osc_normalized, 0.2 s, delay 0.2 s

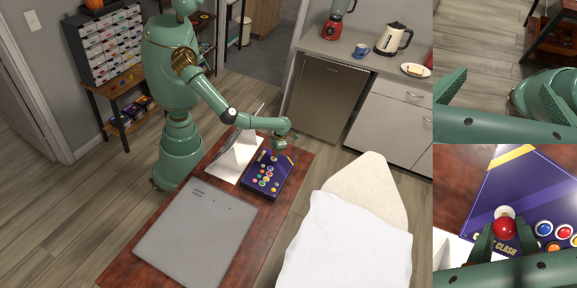R 512 -442 820, 0 0 -100, 3 -100 0, 33. L 209 352 867, 49 -42 -77, -65 -76 0, 110. Base. Camera 7 -1426 1930, 12 70 -71, 99 -14 3

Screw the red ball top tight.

[0.000, 0.000, 0.000, 0.001, 0.001, 0.027, 0.18, 0.000, 0.000, 0.000, 0.000, 0.000, 0.000, -1.00, 0.000, 0.000, 0.000]
